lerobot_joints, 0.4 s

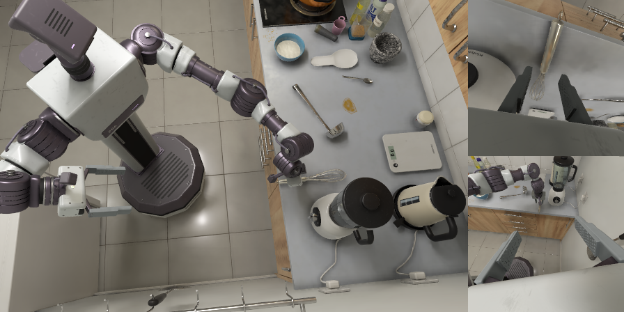R joints 123 73 -54 144 -66 26 -56, 375 -164 1355, 56 64 -53, 82 -50 26, 104. L joints 74 19 -59 40 -82 -47 -34, 690 282 934, 24 25 -94, -71 70 0, 50. Torso joints 789. Camera 684 -117 2120, -19 24 -95, 77 64 1
{"right_j1.pos": 123.2, "right_j2.pos": 72.6, "right_j3.pos": -54.4, "right_j4.pos": 144.1, "right_j5.pos": -65.9, "right_j6.pos": 26.0, "right_j7.pos": -56.1, "right_grip.pos": 100, "left_j1.pos": 74.2, "left_j2.pos": 19.3, "left_j3.pos": -58.8, "left_j4.pos": 40.5, "left_j5.pos": -82.4, "left_j6.pos": -46.7, "left_j7.pos": -34.0, "left_grip.pos": 48, "t1.pos": 788.8}

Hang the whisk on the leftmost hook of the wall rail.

{"right_j1.pos": 123.2, "right_j2.pos": 72.6, "right_j3.pos": -54.4, "right_j4.pos": 144.0, "right_j5.pos": -65.9, "right_j6.pos": 25.9, "right_j7.pos": -56.1, "right_grip.pos": 100, "left_j1.pos": 72.7, "left_j2.pos": 19.3, "left_j3.pos": -58.9, "left_j4.pos": 42.1, "left_j5.pos": -82.1, "left_j6.pos": -47.2, "left_j7.pos": -32.7, "left_grip.pos": 34, "t1.pos": 788.7}
